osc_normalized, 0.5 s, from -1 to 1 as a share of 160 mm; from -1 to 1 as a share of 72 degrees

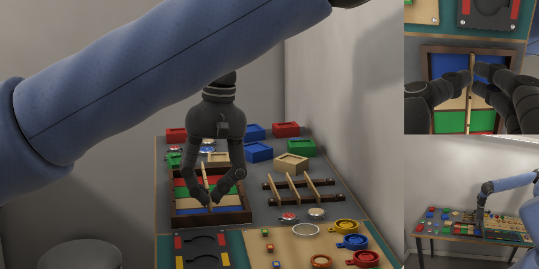R 558 -170 53, -13 4 -99, -82 56 13, 0, tips 0 -11 176, 15 10 177, -15 10 177. Base. Camera -157 -1076 550, 58 75 -32, 78 -62 -5

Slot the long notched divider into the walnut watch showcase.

[-0.004, -0.007, -0.036, 0.012, -0.017, -0.001, 1.00, 0.000, 0.000, 0.000, 0.000, 0.000, 0.000, 0.000, 0.000, 0.000, 0.000, 0.000, 0.000]
